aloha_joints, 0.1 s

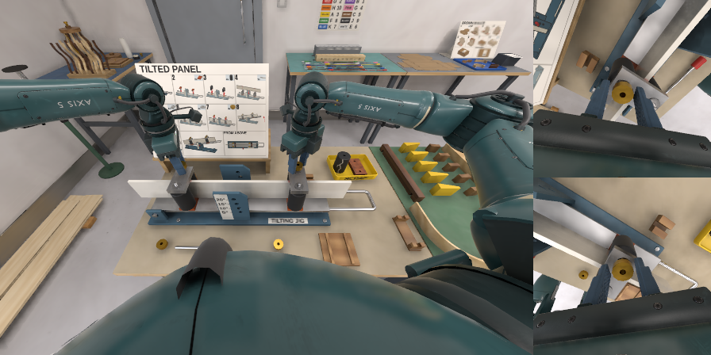R joints 84 49 -83 109 -93 93 -148, 436 -201 183, 1 0 -100, 47 -89 0, 37. L joints 104 26 -112 83 -76 75 148, 525 127 181, 1 0 -100, -100 -8 -1, 37. Torso joints 422. Base. Head -15 49. Camera 105 -20 548, 64 -17 -75, -26 -97 0
[1.810, 0.451, -1.962, 1.444, -1.319, 1.314, 2.575, 0.34, 1.463, 0.859, -1.457, 1.908, -1.632, 1.616, -2.583, 0.34, 0.422, 0.000, 0.000, 0.000, -0.260, 0.851]

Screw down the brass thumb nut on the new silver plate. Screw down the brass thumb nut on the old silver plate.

[1.818, 0.446, -1.975, 1.442, -1.312, 1.309, 2.675, 0.17, 1.463, 0.859, -1.459, 1.907, -1.631, 1.615, -2.688, 0.17, 0.423, 0.000, 0.000, 0.000, -0.260, 0.850]
